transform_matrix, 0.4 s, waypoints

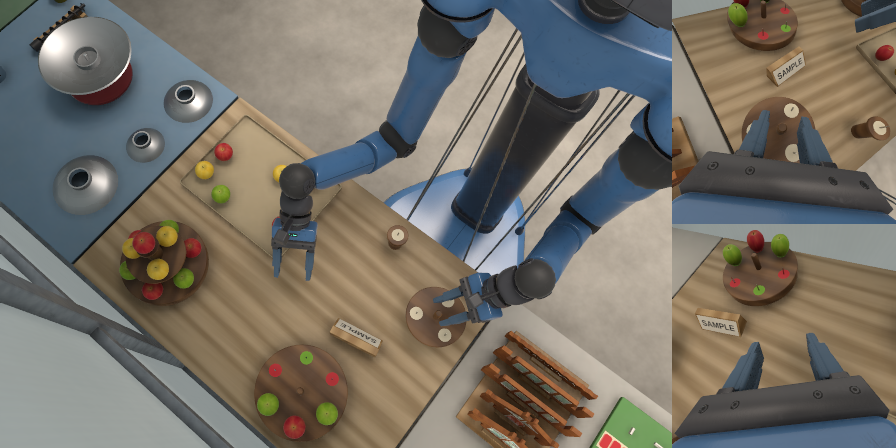R 564 -223 109, 59 38 -72, 54 -84 0, 61. L 429 97 133, 52 -43 -73, -63 -77 0, 40. Base. Camera 760 61 1373, -26 -21 -94, -62 78 0
right matrix: 0.602 0.539 0.589 0.564 0.386 -0.842 0.376 -0.223 0.699 0.001 -0.716 0.109; gripper: 0.061
left matrix: 0.569 -0.634 0.524 0.429 -0.462 -0.773 -0.434 0.097 0.680 0.004 -0.733 0.133; gripper: 0.040
base: 0.000 0.000 0.000

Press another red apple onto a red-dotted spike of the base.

right matrix: 0.649 0.449 0.613 0.474 0.330 -0.893 0.305 -0.342 0.685 0.005 -0.729 0.079
left matrix: 0.569 -0.633 0.525 0.429 -0.463 -0.774 -0.433 0.097 0.680 0.004 -0.733 0.133
